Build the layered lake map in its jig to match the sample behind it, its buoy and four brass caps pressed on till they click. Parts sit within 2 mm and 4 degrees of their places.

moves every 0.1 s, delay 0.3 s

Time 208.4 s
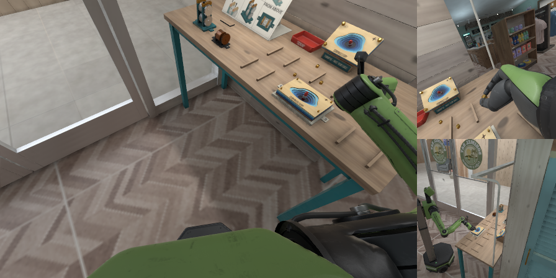C558 R621594362522557579597489480003t517535624i516560625m507544566r490542559e615585264 E492558

R495513503498497502500
R491525505497495504500
R488535505496494505500
R485541505496493506500
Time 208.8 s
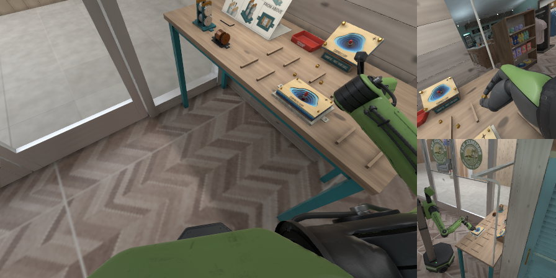C558 R621594363522558579598490481003t517534624i516560625m507544566r490542559e615586264 E492558

R485540505496493506500
R488530504497495505500
R492519502498497503500
R495509501
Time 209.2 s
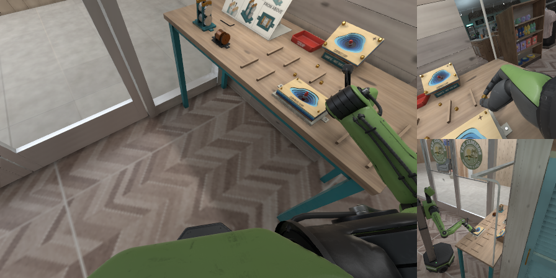C558 R616608364511563577599496489003t517534624i516560625m507544566r490542559e611593262 E492558

R498503500
hold
hold
R503499503
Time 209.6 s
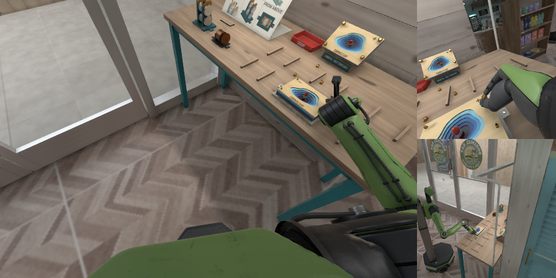C558 R612617365504566575600500495003t517534624i516560625m507544566r490542559e608599261 E492558

R506499505500501500500
R509499507
R509500508500501500500
R507502505
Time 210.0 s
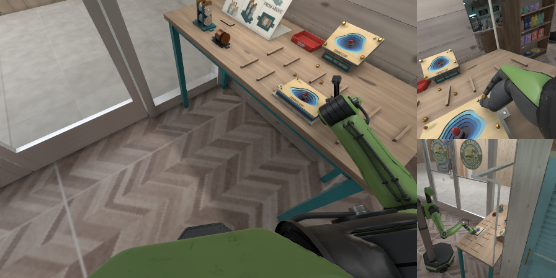C558 R613617366504566575600500494003t517534624i516560625m507544566r490542559e608599261 E492558

R504503502500500500500
R501503500500499500500
R500503500
R500504500500499500500
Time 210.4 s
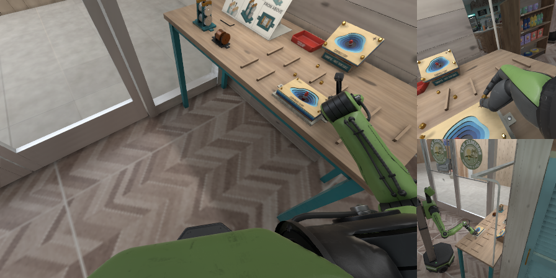C558 R616618369505566575600500493003t517534624i516560625m507544566r490542559e606599263 E492558

R500504500500499500500
R500503500500499500500
R500502500500499500500
hold
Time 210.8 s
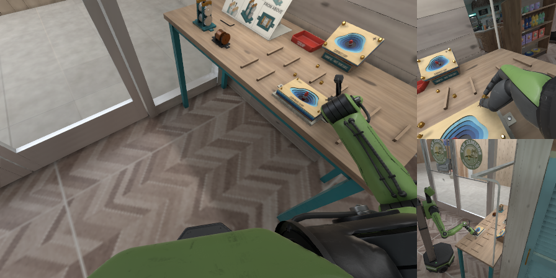C558 R617620369504566575600500495003t517534624i516560625m507544566r490542559e607599263 E492558

hold
hold
Rt500502500i500498500
Rt500501500i500499500
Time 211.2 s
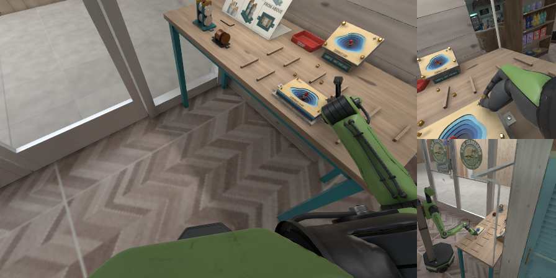C558 R617620369503566575600500496003t516534624i516560625m507544566r490542559e607599262 E492558

Rt500498500i500501500
Rt500497500i500503500
Rt500496500i500504500
Rm500500501r500500501
Rt499498500m500500502r500499504
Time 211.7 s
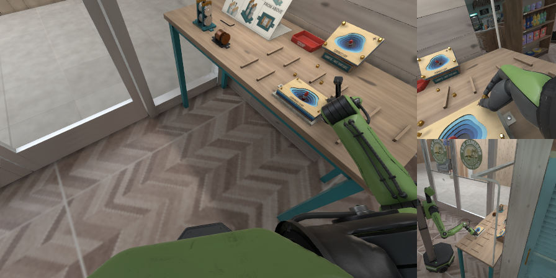C558 R617620369503566575600500496004t516533624i515561625m507545566r490542559e607599262 E492558

Rt499498500i499501500m500501503r500499505
R500497499500501500500t499503499i500497499m499499507r500499506
R500491499500503500500t500511497i501489497m499499504r500500502
R500489500t500504500i501496500m500499504r500500502
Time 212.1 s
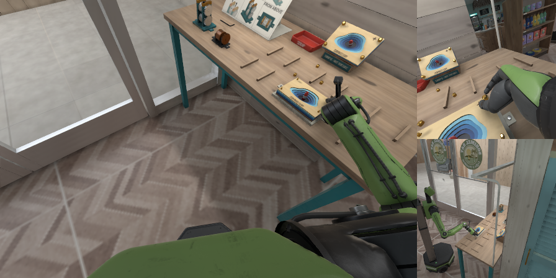C558 R617620369503566575600500496010t516530624i516564625m507545567r490541560e607599262 E492558

Ri500499501m500500502
Rt500498502i500501502
Rt500501501i500497501
Rt500503500i500495500
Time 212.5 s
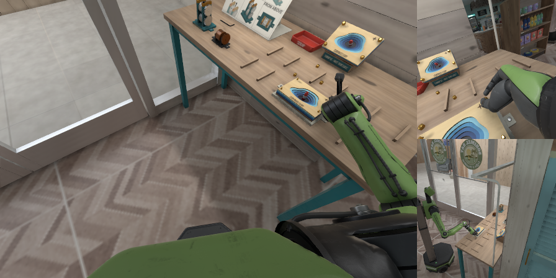C558 R617618369505566575600500493000t515536622i516558624m506544573r490541565e607599264 E492558

Rt500505500i501494500
Ri501494499
Rt500504500i501495499
R500501500t500504500
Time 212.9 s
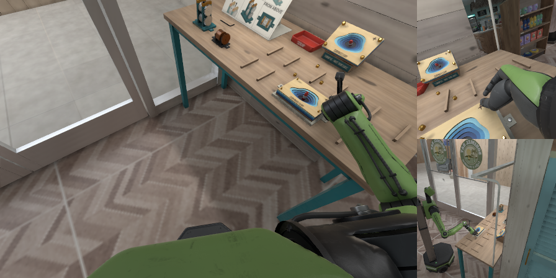C558 R617617369506566575600500493000t515535624i516557626m506544574r490541566e607599264 E492558

R500504500t500504500
R501506500500499500500t500507498i501493498m500500499r500500499
R501506499t500509497i501490497m500500497r500500497
R502507499499500500500t501516493i503482493
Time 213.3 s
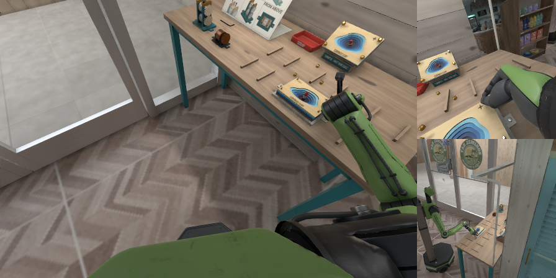C558 R617617369506566575600500493000t515539625i517552625m506544574r490541566e607599264 E492558

R503509499t502525488i505474487m500500497r500500497
R503509499498501501500t501526488i505474487m500500497r500500497
Rm500500497
R502505500499501500500t500522490i504478489
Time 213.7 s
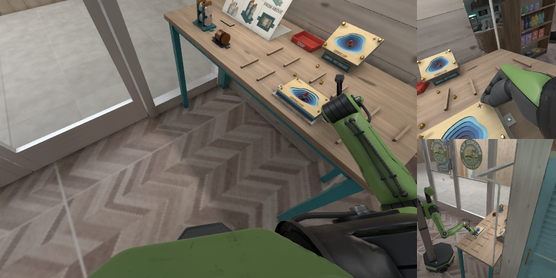C558 R617619369505566575600500494000t517541624i517551625m506544572r490541564e607599263 E492558

R500498500t499509496i501492496m500500502r500500502
R499495501t498497499i499505499m500500505r500500504
Rt498486500i498516500m500500505r500500505
R499497500501500500500
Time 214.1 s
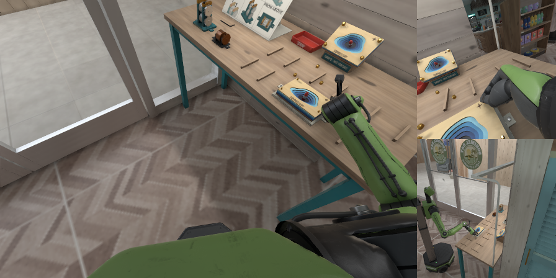C558 R618619369505566575600500493000t517541624i517550625m506544568r490541561e607599264 E492558

hold
R500500500500500500500m500500501
hold
R500502500
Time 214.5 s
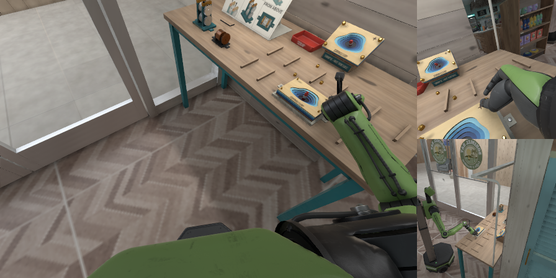C558 R617617369506566575600500493007t515531624i516563625m506544574r490541566e607599264 E492558

R500505500500498500500
R500508500500497500500
R500509499500497500500
R500507499
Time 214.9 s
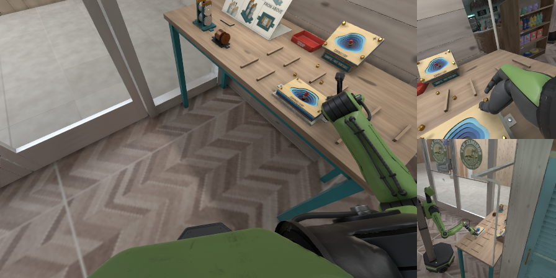C558 R617618369505566575600500493013t515527624i515566625m506544575r490541566e607599263 E492558

hold
hold
hold
Rt498503500i500496500
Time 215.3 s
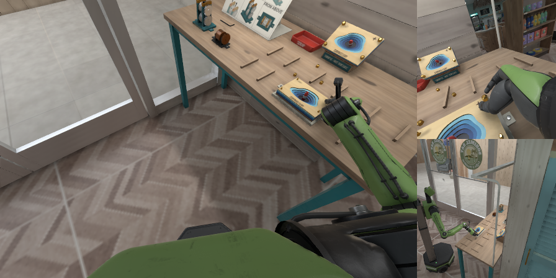C558 R617621369503566575600500496013t516527624i515566625m506544575r490541566e607599262 E492558

R501501501t498504500
Ri500495500
Rt498504500i500495500
Rt498504500i500495500
Rt498504500i500499500
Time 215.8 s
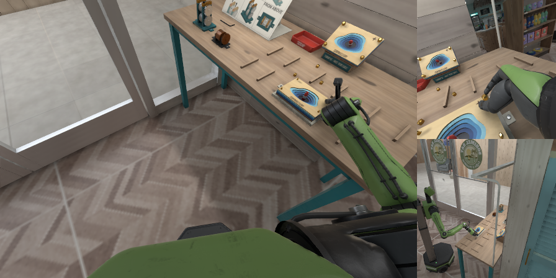C558 R617621369503566575600500497009t517529624i515563625m506544575r490541566e607599262 E492558

Rt498505500
Rt498506500
Rt498506500
hold
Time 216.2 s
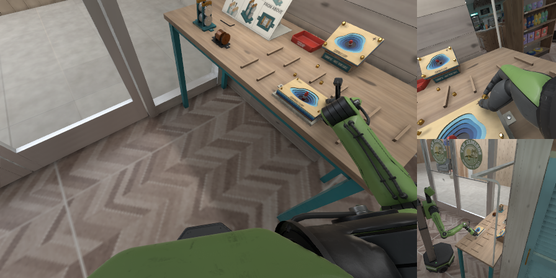C558 R617621369502566575600500497005t517532625i515561626m506544575r490541566e607599262 E492558

Rt498505498i501494499m500500499
Rt498509496i502489497m500500497r500500497
Rt498513495i502487495
R501499500i502488496m500500497r500500497
R501498499i502488496m500500497r500500497
R501497499500501500500t499513496m500500497
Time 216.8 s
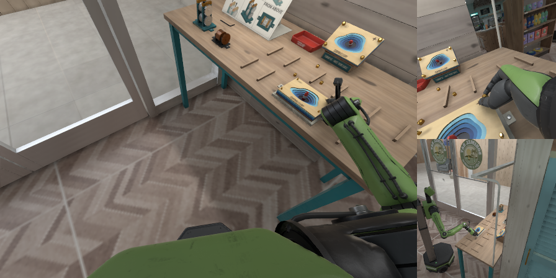C558 R617621369502566575600500497001t518535625i516560626m506544573r490541565e607599262 E492558

R500496499500501500500t499509497i501492497m500500497r500500497
R500496500500501500500t500509497i501494498m500500497r500501497
Rt500510497i501492498m500500497
Rt501512497m500500497r500501498
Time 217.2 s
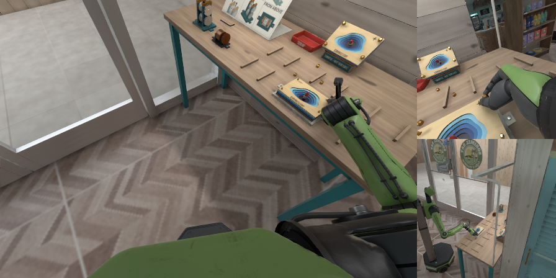C558 R617621369503566575600500496001t516535625i516559625m506544570r490541561e607599262 E492558

Rt502513496i501490497m500500497r500501498
Rt503514495i502489496m500500497r500501498
R500502499500499500500m500501498
R500504499500498500500t502511497i501492497
